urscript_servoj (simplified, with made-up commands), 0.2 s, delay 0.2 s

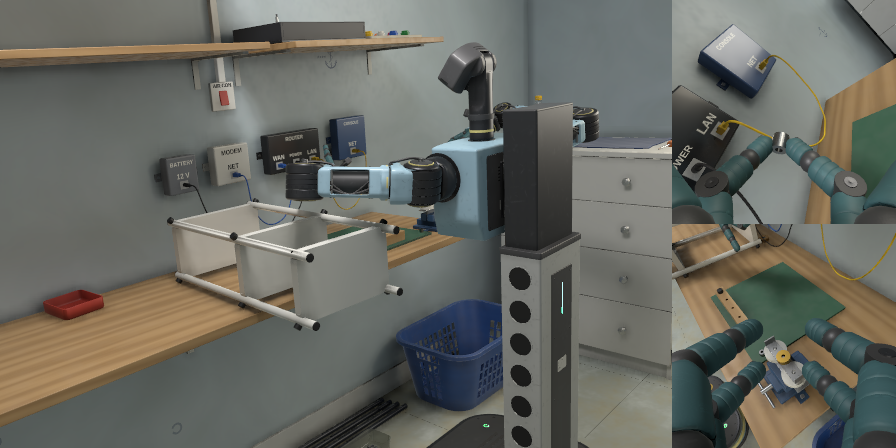R joints 60 112 -55 103 -20 68 -157, 416 -388 1060, 48 75 -46, 81 -58 -9, 29, tips 18 -22 131, 19 23 131, -19 22 131, -19 -23 131. L joints 97 43 -106 98 51 15 80, 586 -20 1036, 44 -90 -1, -56 -27 -78, 112, tips 19 92 115, 19 -92 115, -19 -16 133, -19 8 131. Torso joints 591. Base. Camera -834 1401 1346, 70 -68 -23, -71 -70 -8
right: servoj([1.0451, 1.9530, -0.9563, 1.8011, -0.3423, 1.1798, -2.7349])
right: rq_move(189)
right: set_thumb([0.018, -0.022, 0.131])
right: set_index([0.019, 0.023, 0.131])
right: set_middle([-0.019, 0.022, 0.131])
right: set_ring([-0.019, -0.023, 0.131])
left: servoj([1.6920, 0.7531, -1.8445, 1.7116, 0.8920, 0.2588, 1.3916])
left: rq_move(0)
left: set_thumb([0.019, 0.092, 0.115])
left: set_index([0.019, -0.092, 0.115])
left: set_middle([-0.019, -0.016, 0.133])
left: set_ring([-0.019, 0.008, 0.131])
set_torso([0.591])
set_base([0.000, 0.000, 0.0000])

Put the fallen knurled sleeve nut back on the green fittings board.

right: servoj([1.0469, 1.9556, -0.9593, 1.8032, -0.3403, 1.1772, -2.7379])
right: set_thumb([0.018, -0.023, 0.131])
right: set_ring([-0.019, -0.022, 0.132])
left: servoj([1.7726, 0.4988, -2.0856, 1.5581, 1.0237, 0.2769, 1.9187])
left: set_middle([-0.019, -0.002, 0.128])
left: set_ring([-0.019, -0.004, 0.125])
